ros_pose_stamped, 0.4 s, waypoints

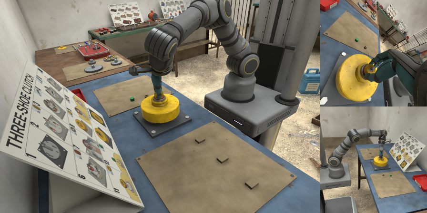R 474 2 103, 0 0 -100, -44 -90 0, 25, tips 13 20 105, 20 57 105, 5 57 105. Base. Camera 731 495 405, -39 -75 -54, -86 51 -8
pose: {position: {x: 0.4738, y: 0.0016, z: 0.1027}, orientation: {x: 0.974, y: -0.226, z: 0.003, w: 0.001}}
gripper: {position: 0.0248}
thumb: {thumb_x: 0.0134, thumb_y: 0.0199, thumb_z: 0.1046}
index: {index_x: 0.0204, index_y: 0.0572, index_z: 0.1055}
middle: {middle_x: 0.0054, middle_y: 0.0574, middle_z: 0.1051}
base: {forward: 0.0000, left: 0.0000, turn_left: 0.000}

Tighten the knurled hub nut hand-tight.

pose: {position: {x: 0.4739, y: 0.0012, z: 0.1026}, orientation: {x: 0.992, y: -0.125, z: 0.001, w: 0.002}}
gripper: {position: 0.0281}
thumb: {thumb_x: 0.0133, thumb_y: 0.0187, thumb_z: 0.1047}
index: {index_x: 0.0204, index_y: 0.0596, index_z: 0.1057}
middle: {middle_x: 0.0054, middle_y: 0.0598, middle_z: 0.1055}
base: {forward: 0.0001, left: 0.0000, turn_left: 0.000}
